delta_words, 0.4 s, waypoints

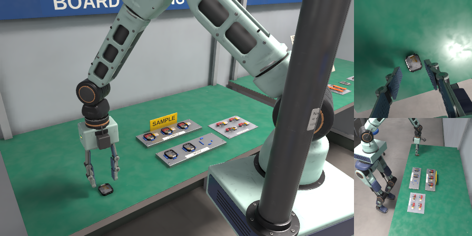R -207 555 684, 0 100 1, 85 0 52, 54. Base. Camera 1413, 1 46 89, 100 -3 0

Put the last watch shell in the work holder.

R right 2 down 32 away 2 ccw 6 B500500500
